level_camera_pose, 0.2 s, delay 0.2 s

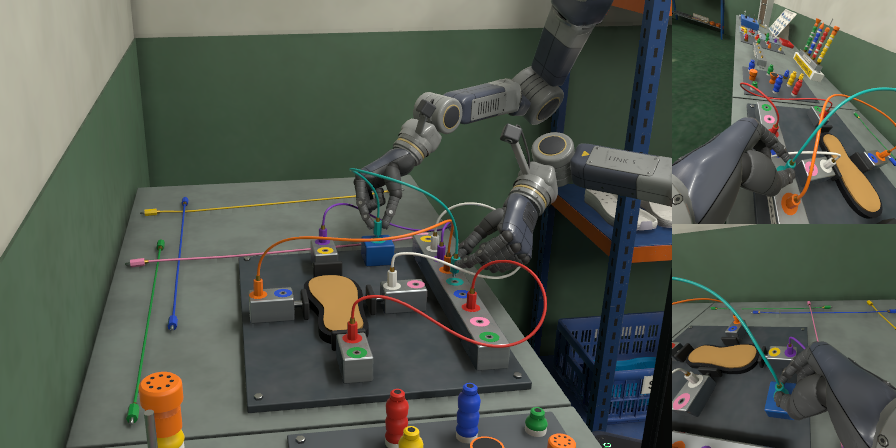R 70 510 1260, 1 77 -64, -100 4 3, 2, tips 12 36 124, 17 59 126, 6 45 63, -10 43 56, -22 42 51. L 189 506 1093, -81 58 -6, -14 -10 99, 2, tips 13 -34 124, 17 -56 125, 6 -45 63, -10 -43 56, -22 -42 51. Base. Camera 593, 0 38 93, 100 0 0
R518627565501577436400504503002t500500500i500500500m500500500r500500500l500500500 L547627523419558494486490599002t500500500i500500500m500500500r500500500l500500500 B500500500

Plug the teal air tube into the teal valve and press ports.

R518629565501577436400504503000t503509498i501491497 L547627523419558494486490599001t503490497i501509497m500500501r500500501
